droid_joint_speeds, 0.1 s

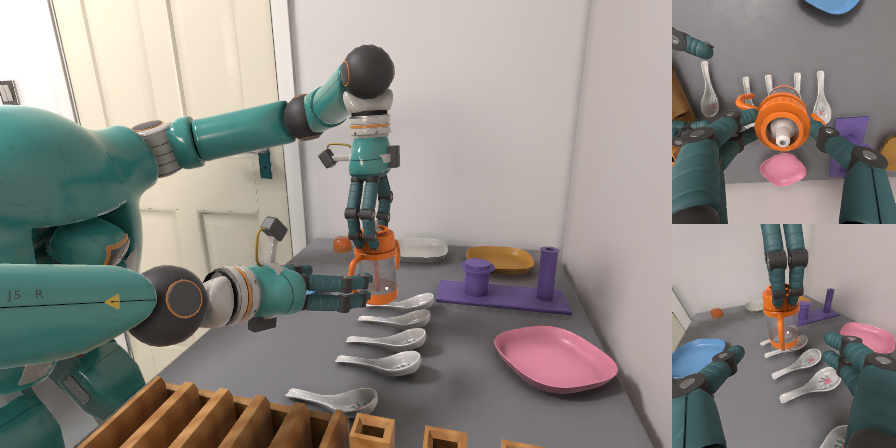R joints 106 66 -90 110 60 5 115, 558 35 144, 32 91 -26, 94 -33 1, 88, tips 0 -53 146, 12 51 146, -12 52 147. L joints 117 55 -66 80 95 -100 -42, 590 143 179, 2 -1 -100, 9 100 -1, 52, tips 0 34 145, 12 -35 146, -12 -35 146. Torso joints 363. Base. Camera 750 -425 368, -35 89 -28, 93 35 -5

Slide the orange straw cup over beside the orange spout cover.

[0.00, -0.01, 0.01, 0.00, 0.00, -0.02, 0.00, 0.30, 0.000, 0.000, 0.000, 0.000, 0.000, 0.000, 0.000, 0.000, 0.000, -0.01, 0.01, 0.00, 0.01, 0.00, 0.00, -0.01, 0.70, 0.000, 0.000, 0.000, 0.000, 0.000, 0.000, 0.000, 0.000, 0.000, 0.000, -0.012, -0.024, 0.09]
